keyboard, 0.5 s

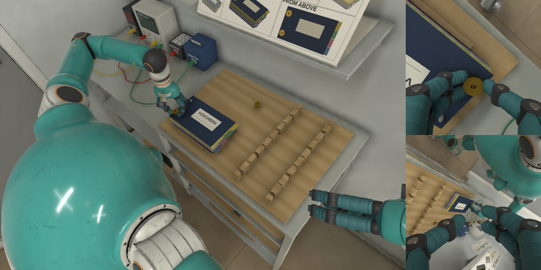R 127 422 148, -64 60 48, -74 -66 -16, 19, tips 0 -19 145, 12 18 146, -12 18 147. L -220 713 630, 1 100 0, -99 1 14, 18, tips 0 20 146, 12 -15 146, -12 -15 147. Base. Camera 786, -13 81 58, 99 16 0

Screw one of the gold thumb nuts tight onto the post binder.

L> k1 q60 z15 thumb 0 6 0 index 0 -8 1 middle 0 -10 0
